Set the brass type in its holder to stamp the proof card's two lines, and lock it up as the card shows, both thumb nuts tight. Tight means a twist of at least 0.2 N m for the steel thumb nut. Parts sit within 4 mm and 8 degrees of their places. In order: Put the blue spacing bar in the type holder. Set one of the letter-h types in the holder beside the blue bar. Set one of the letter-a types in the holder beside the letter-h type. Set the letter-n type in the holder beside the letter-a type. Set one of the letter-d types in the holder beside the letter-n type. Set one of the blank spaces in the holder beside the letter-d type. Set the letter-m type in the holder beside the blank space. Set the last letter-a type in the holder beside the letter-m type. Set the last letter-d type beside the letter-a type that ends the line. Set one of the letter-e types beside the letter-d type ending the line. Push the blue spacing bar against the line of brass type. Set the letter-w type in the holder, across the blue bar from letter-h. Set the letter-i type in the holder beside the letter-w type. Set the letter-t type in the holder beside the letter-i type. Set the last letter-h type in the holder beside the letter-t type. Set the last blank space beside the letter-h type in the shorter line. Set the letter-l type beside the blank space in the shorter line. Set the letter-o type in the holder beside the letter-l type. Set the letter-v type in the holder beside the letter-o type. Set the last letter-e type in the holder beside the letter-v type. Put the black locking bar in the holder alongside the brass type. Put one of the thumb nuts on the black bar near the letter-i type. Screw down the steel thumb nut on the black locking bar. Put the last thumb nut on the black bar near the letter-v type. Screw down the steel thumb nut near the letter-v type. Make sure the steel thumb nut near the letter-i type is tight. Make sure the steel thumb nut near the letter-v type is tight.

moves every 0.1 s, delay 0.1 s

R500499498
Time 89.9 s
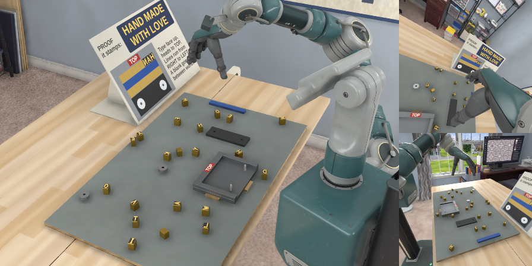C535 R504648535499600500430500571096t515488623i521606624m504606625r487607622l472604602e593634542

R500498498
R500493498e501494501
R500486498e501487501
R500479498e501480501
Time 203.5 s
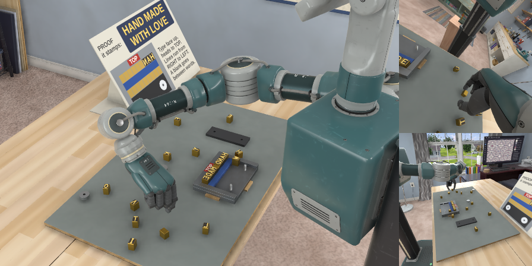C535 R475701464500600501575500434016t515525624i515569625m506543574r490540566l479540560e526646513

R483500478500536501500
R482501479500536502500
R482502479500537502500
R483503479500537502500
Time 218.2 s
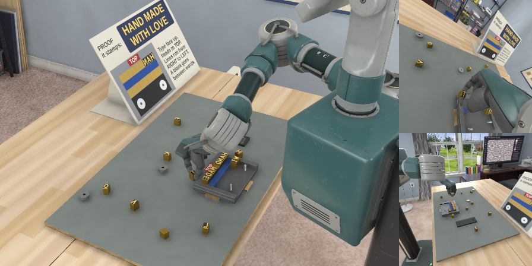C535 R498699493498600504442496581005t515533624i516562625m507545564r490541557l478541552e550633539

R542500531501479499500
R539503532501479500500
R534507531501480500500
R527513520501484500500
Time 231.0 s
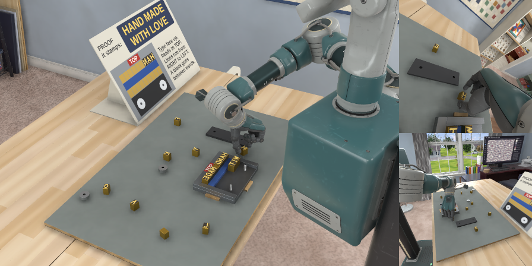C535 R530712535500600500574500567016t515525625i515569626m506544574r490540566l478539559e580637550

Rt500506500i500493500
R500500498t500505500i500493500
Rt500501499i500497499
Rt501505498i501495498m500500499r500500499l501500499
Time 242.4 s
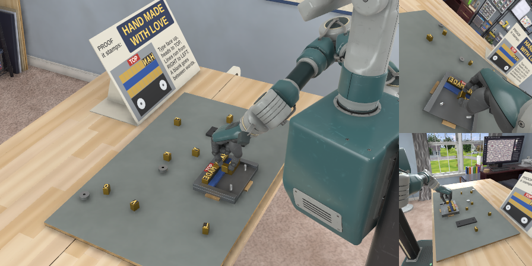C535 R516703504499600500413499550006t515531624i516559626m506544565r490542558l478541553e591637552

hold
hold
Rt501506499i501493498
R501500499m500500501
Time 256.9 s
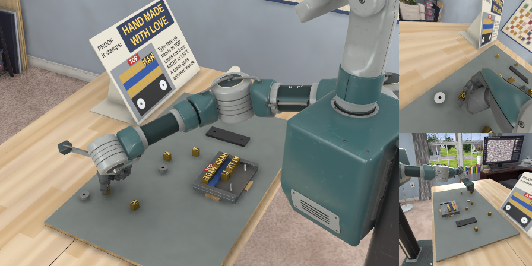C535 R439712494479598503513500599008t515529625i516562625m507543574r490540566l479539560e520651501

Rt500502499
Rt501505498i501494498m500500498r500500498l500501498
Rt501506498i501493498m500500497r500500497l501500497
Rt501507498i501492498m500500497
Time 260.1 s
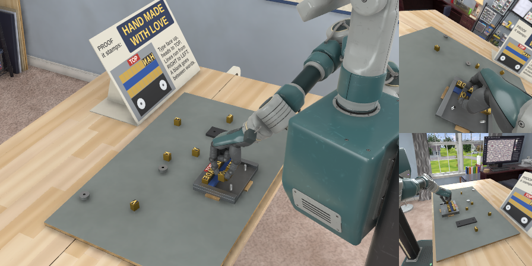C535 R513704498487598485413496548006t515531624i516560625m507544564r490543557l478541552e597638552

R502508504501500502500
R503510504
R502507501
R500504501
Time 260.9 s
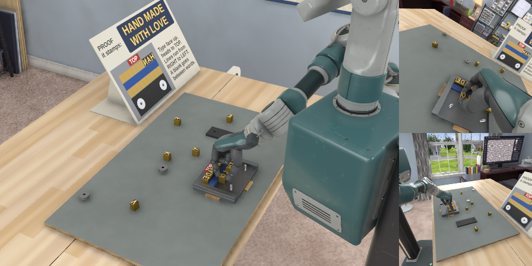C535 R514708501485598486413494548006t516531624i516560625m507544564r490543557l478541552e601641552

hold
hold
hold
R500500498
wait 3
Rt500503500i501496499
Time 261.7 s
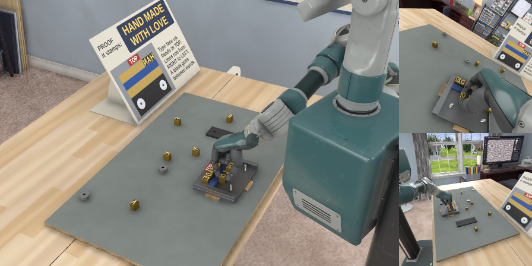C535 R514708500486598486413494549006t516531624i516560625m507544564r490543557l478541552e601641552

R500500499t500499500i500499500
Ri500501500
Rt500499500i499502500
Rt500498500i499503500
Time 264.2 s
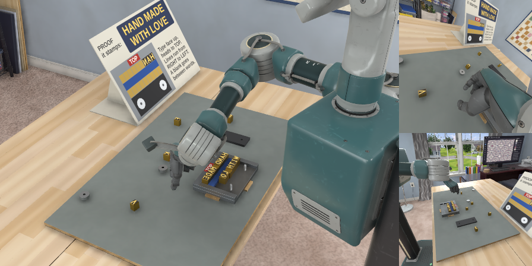C535 R481701487479598502496497600016t515525624i515569626m506543574r490540566l478539559e536639527

R460501481499535501500e464511447
R460503482499535501500e466504442
R466505485500531501500e473501446
R477509490500524502500e484505460
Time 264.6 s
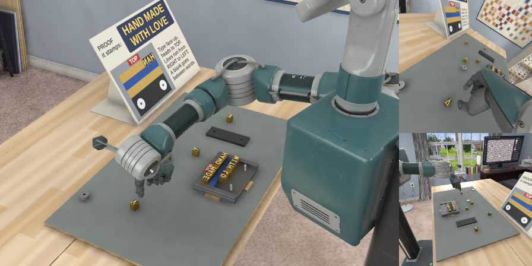C535 R464702479482598510544499590016t515525624i515569626m506543574r490540566l478539559e521643505

R490508497500514502500
R498504501500506502500
hold
R501500500
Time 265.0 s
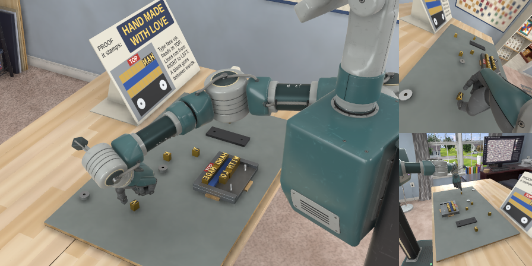C535 R458705477484598514564500577016t515525624i515569626m506543574r490540566l478539559e516645494

hold
hold
hold
R503508501500500499500
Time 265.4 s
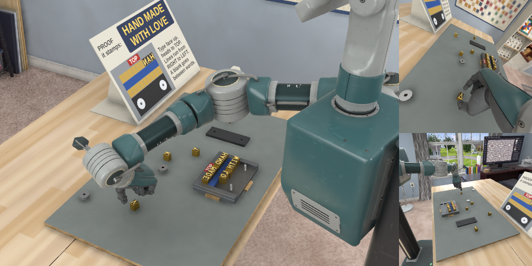C535 R457705477483598514564500577016t515525624i515569626m506543574r490540566l478539559e516645494

R505515503500501499500
R504518503
R502514502
R501509500
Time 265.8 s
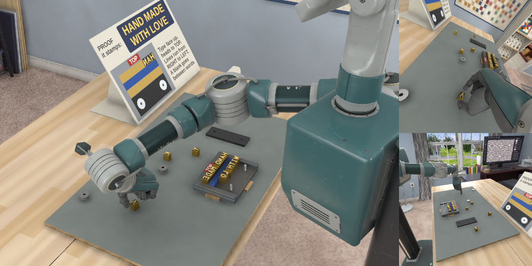C535 R458709478484598514565500576016t515525624i515569626m506543574r490540566l478539559e517647494

hold
hold
Rt500503500i500496500
Rt500505500i500494500
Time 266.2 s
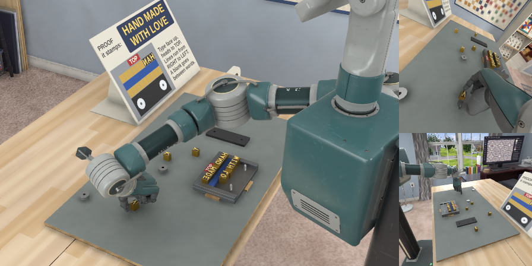C535 R458712478484598514565500576016t515525624i515569626m506543574r490540566l478539559e517649494

Rt500505500i500494500
Rt500505500i500494500
Rt499504500
Rt500504500i500498499
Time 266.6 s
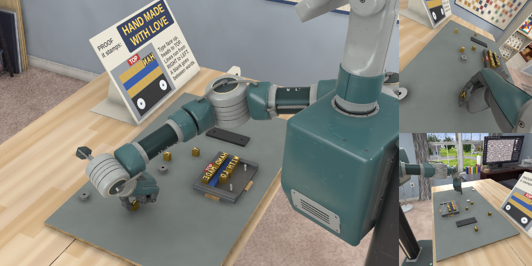C535 R458712478484598514565500576007t515530624i515562626m506543574r490540566l478539559e517649494

Rt500502499i501495498
Rt501506498i502491497m500500498r500500498l501501499
Ri501491498m500500497r500500497l501501497
Rt501507498m500500497
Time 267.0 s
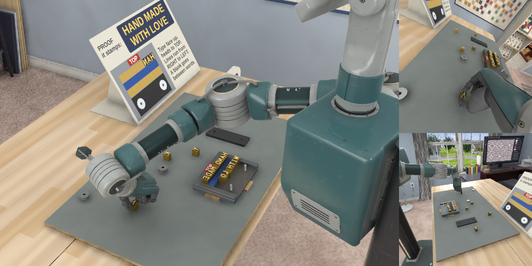C535 R458712478484598514565500576006t515531624i516560625m506543573r490540565l479539558e517649494

Rm500500497r500500497
Rm500500497r500500497l500500498
Rm500500497l500500498
Rm500500497r500500497l500500498
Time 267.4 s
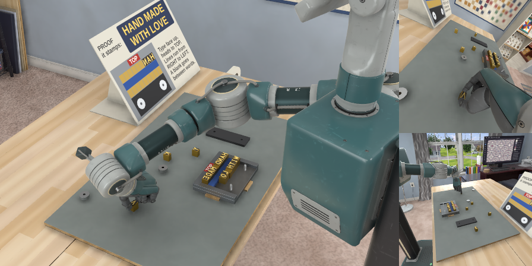C535 R458712478484598514565500576006t515531624i516560626m507543570r490540562l479540556e517649494

hold
R502499500m500500497r500501498l500501498
hold
hold
Ri501494498m500501498r499501499l500501499
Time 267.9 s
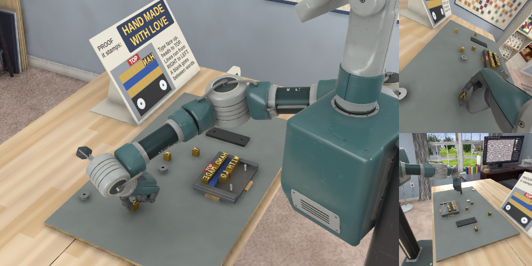C535 R459712478484598514565500576006t515531624i516560626m507544565r490541558l478541552e517649494

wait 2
R501485500
R504472500500502500500e500483507
R516466504500513500500e500468512
R531471509500526500500e503460517
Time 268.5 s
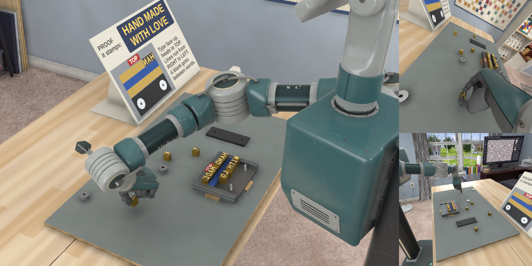C535 R459706478484598514566500576006t515531624i516560625m507545564r490541558l478541552e517645495

R543481513500534500500e508467525
R550491515500536499500e515483534
R553499516499537499500e521499541
R553499516499537499500
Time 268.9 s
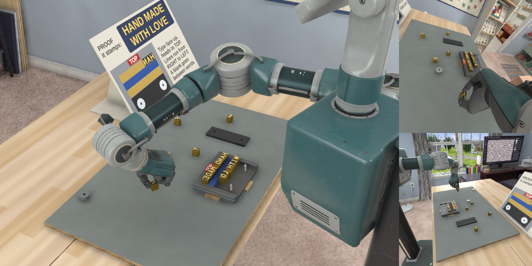C535 R474699483491598519590500543006t515531624i516560625m507545564r490541558l478541552e520633505

R553501516499537499500
R553501516499537499500
R553504515499537499500
R550508514499536499500
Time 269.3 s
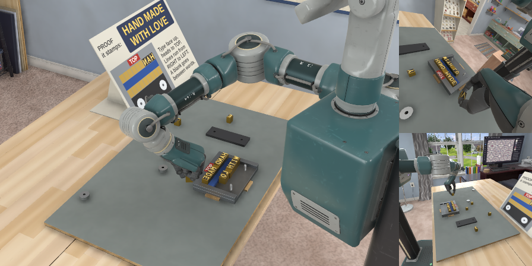C535 R496698490501598520600500493006t515531624i516560625m507545564r490541558l478541552e533635524

R536513510499530499500
R521516505499521499500
R508512501499511499500
Re497469499
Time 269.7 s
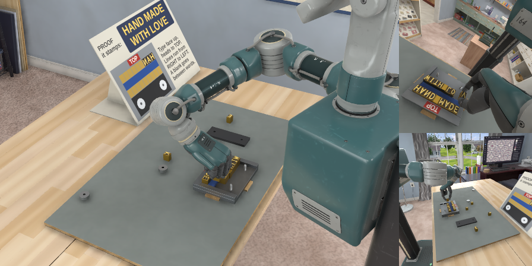C535 R511703495510598516589499454006t515531624i516560625m507545564r490541558l478541552e548639537

R500500499500501500500
hold
R501500499
R503505501501501501500e501496501
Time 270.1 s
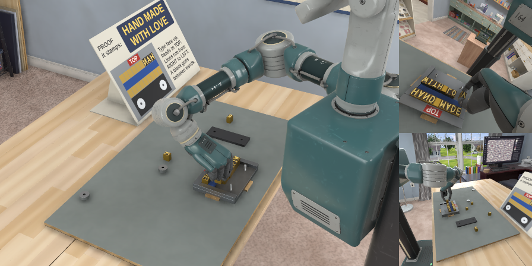C535 R511704495511598516587498451006t515531624i516560625m507545564r490541558l478541552e549640537

R505510503502501501500e502491502
R504510504e501494501
R502508502e500500500
R500505501e500501500
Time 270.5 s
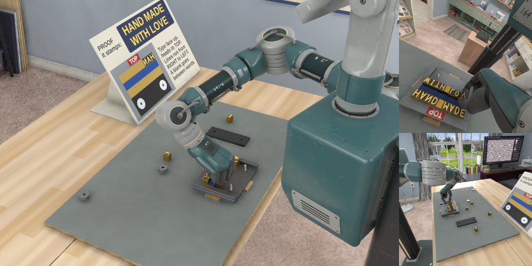C535 R513707496510598517587500450006t515531624i516560625m507545564r490541558l478541552e549638538

R500502501
hold
hold
hold
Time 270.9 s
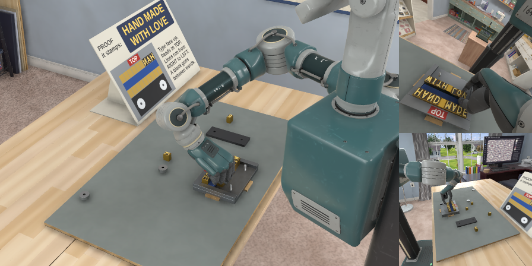C535 R513709497510598517586500450006t515531624i516560625m507545564r490541558l478541552e550638538

Rt501503499i501497499
Rt501500500i500499500
Rt500499500i500501500
Rt500498500i499502500
Rt500498500i500502500
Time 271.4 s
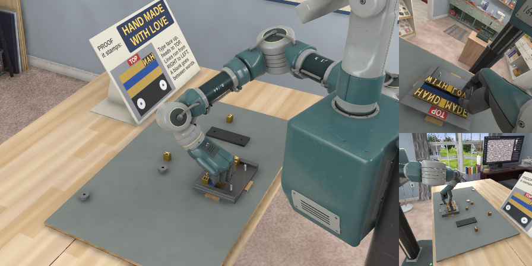C535 R513709497510598517587500450007t515530624i516561626m507545564r490541558l478541552e550638538

Rt500498500i500502500
Ri500502500m500500501
hold
R500499498
R501497498
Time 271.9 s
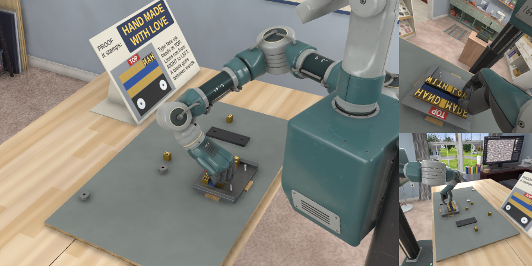C535 R513709497510598517586500450011t515528624i515564626m507545565r490541558l478541552e550638538

R501493498t500499500
R501487499t501500500i499501500m500499503r500499502l501498502
R501485505500496501500t500497500i499505500m500498504r501498503l501498503
R502485515499489501500m500500503r500499506l501498504
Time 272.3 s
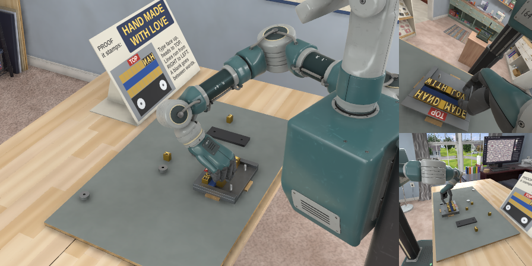C535 R513706497510598517587500450012t515528624i515564626m507544565r490541558l478541552e550637538

R504489530498481501500m500500502r500500505l500499505e507476504
R505493543497474501500m500500502e509467504
R506496552497470500500m499500502r500500502l500500503e513469505
R507498554496469500500m499500502r500500502e515474505
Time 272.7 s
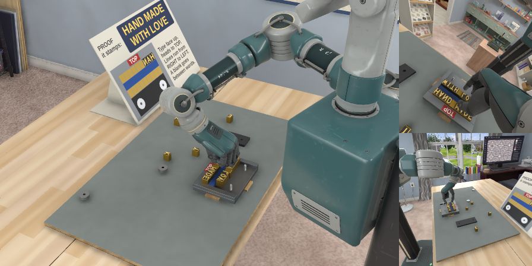C535 R514702506505598517594501467016t515525624i514569626m507544569r490540564l479539557e553628540

R507499555496469499500m500500502e518479506
R507499555497468499500m500500502
R507500554497468499500m500500502
R507499554497468499500m500500502
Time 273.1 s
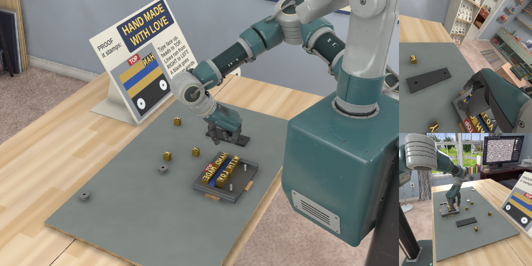C535 R517701531498599511599500516016t515525624i515570626m506543571r490540566l479539559e561619543

R506499554497469498500m500500502
R506499554497469498500
R505501554498468498500
R506502555498468498500
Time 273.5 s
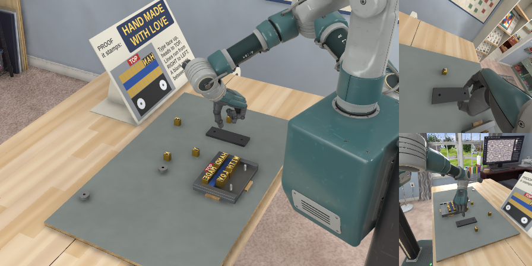C535 R519701553497600504582500557016t515525624i515570626m506543573r490540566l479539559e573617547

R505504547499472497500e526506507
R503508533499478498500e522515507
R501510517500486499500e513515505
Re505508502
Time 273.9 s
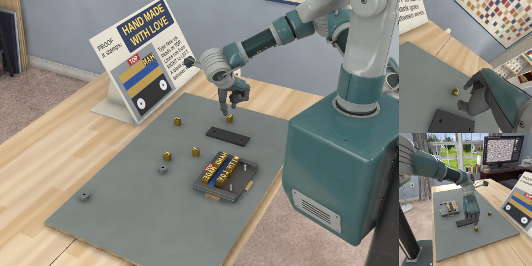C535 R522703572500600500554500584016t515525624i515570626m506543574r490540566l479539559e583619550

hold
R500499498
hold
hold
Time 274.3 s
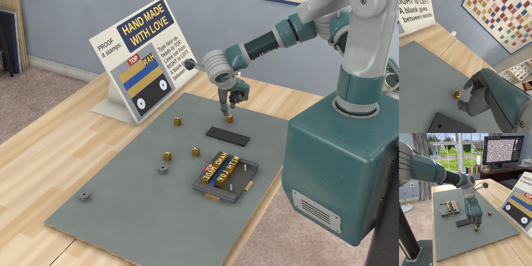C535 R521704574500600500550500587016t515525624i515570626m506543574r490540566l479539559e584620550

R500500499
R499500498
hold
hold
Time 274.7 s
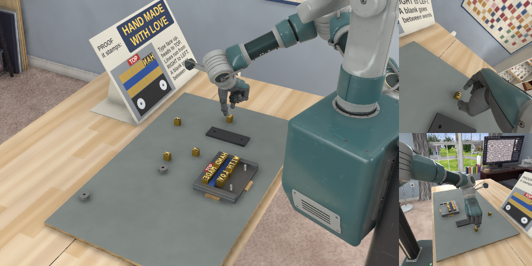C535 R521704574500600501550500587016t515525624i515570626m506543574r490540566l479539559e584621550

hold
R502508502
R504516504500501500500
R504519503
R501514500
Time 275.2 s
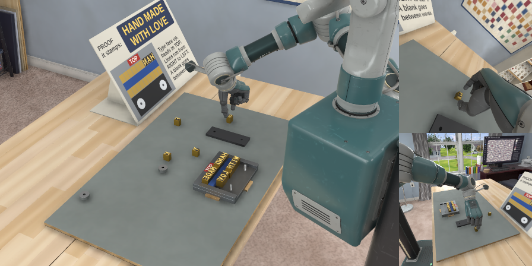C535 R522707575500600500551500586016t515525624i515570626m506543574r490540566l479539559e584622550

R500508499
hold
hold
R500499498t500502500i500495499
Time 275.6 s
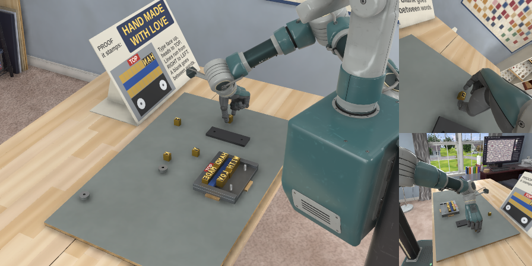C535 R522712576500600500551500586016t515525624i515570626m506543574r490540566l479539559e583625551

Rt500507500i501493499
Rt500509500i501494500
Rt500504500i500496500
Rt500503500i500496500
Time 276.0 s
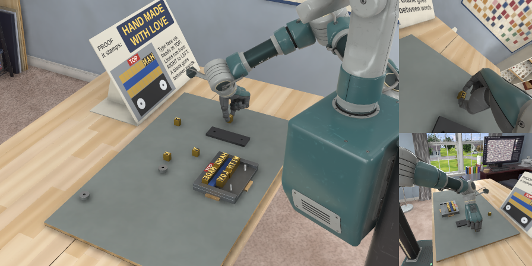C535 R522712576500600500551500586007t515531624i515564625m506543574r490540566l479539559e583625551

Rt501500500i500498500
Rt501505498i501495498m500500499r500500498l500500499
Rt501507498i501494498m500500497r500500497l501500497
Rt500508498i501493498
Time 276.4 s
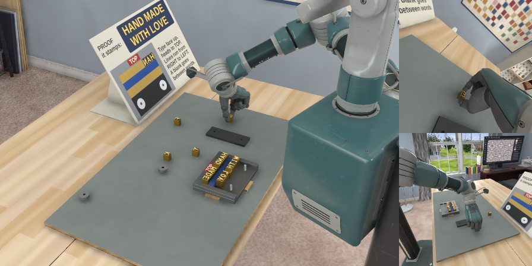C535 R522712576500600500551500586006t515532624i516561625m506543573r490540565l478539559e583625551

Rm500500497r500500497
Rm500500497r500500497l501501498
Rm500500497l500500498
Rm500500497r500500497l500500498
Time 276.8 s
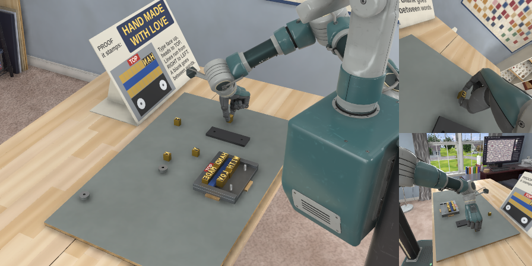C535 R522712576500600500551500586005t515532624i516561625m507543570r490540562l479539556e583625551

Rm500500497r500501497l500501498
hold
R500491499m500501498
R500478499m500501498r500501499l500501499
R498468489500494500500
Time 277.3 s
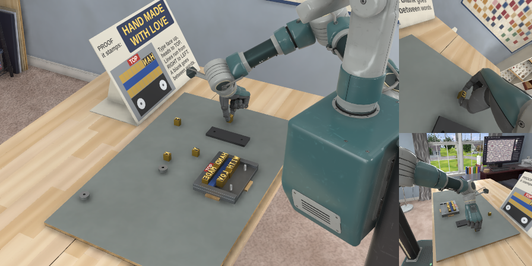C535 R522711576500600500551500586005t515532624i516561625m507544566r490541558l479540553e584624551

R497469471501483499500
R494477454501474499500
R493488444501470499500
R492496441501469500500
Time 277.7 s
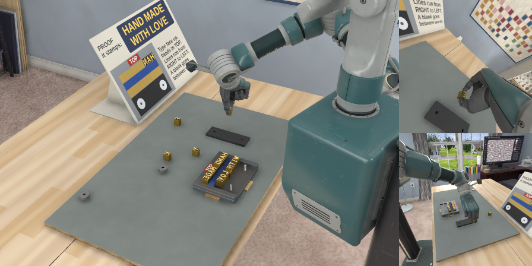C535 R521699566500600502532499595005t515533624i516561625m507544565r490542558l478541552e588617550

R492500440501469500500
R492500440501470500500
R492500440501470500500e489494498
R492500439500470500500e485494497
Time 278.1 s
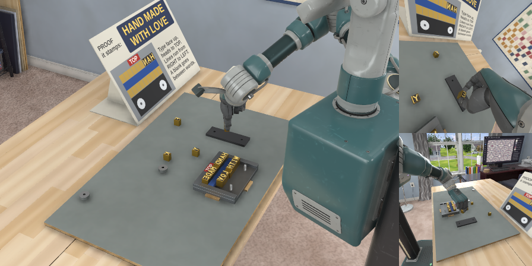C535 R518699545500600503494497600005t515533624i516561625m507544565r490542558l478541552e587615549

R492500439500470500500
R492500440501470501500
R492499441501470501500
R491502441500470501500
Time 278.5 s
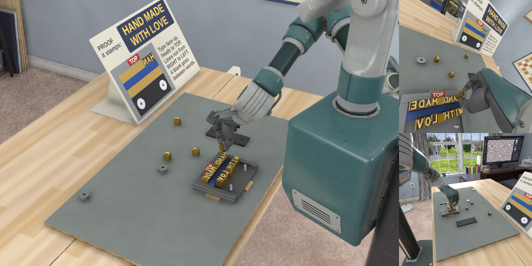C535 R515699518497600505449495586005t515533624i516561625m507544565r490542558l478541552e579613548

R490506441500469501500
R492511451500473501500e473507492
R497516467500480501500
R501515484500488500500
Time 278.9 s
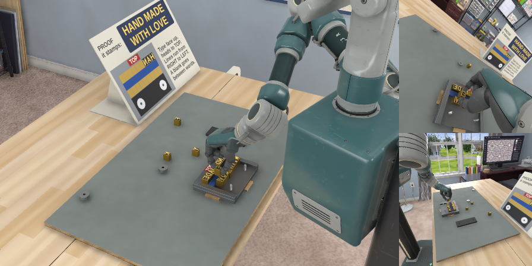C535 R511701496495600504419493558005t515533624i516561625m507544565r490542558l478541552e567615545

R502509494500494500500
hold
hold
hold
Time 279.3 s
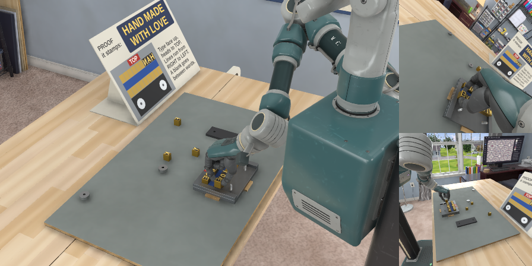C535 R511705492494600503412493548005t515533624i516561625m507544565r490542558l478541552e565618544

hold
hold
R499500500t502506498r500501499
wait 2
R500499498
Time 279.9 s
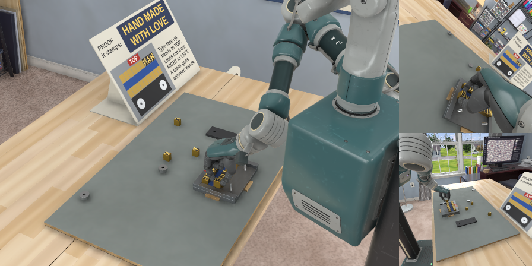C535 R511705492494600503413493548005t516532624i516561625m507544565r490542557l478541552e565618545

hold
hold
R501501501501498500500
R502502503501495501500
R502502503
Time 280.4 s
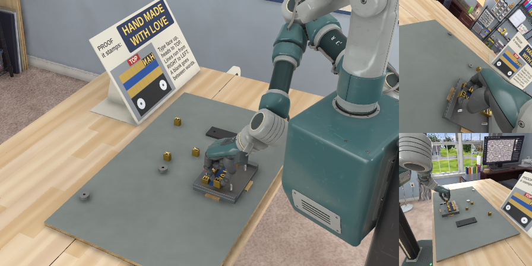C535 R511705492494600504412493547005t516532624i516561625m507544565r490542557l478541552e565618545

R501501502
R500502500
R500504499t500506499
R500505498
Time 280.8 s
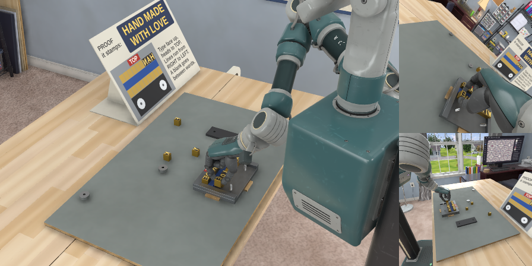C535 R511706494493600504411492544005t516532624i516561625m507544565r490542557l478541552e568618546

R500504498e504512503
R500504498e505515503
R500504499e506512504
Re504507502
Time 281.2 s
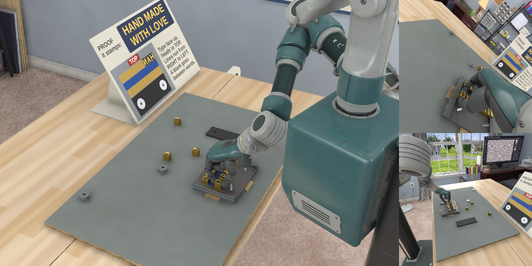C535 R511708494493600504411492544006t516532624i516561625m507544565r490542557l478541552e569622547

hold
hold
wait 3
R501500498
hold
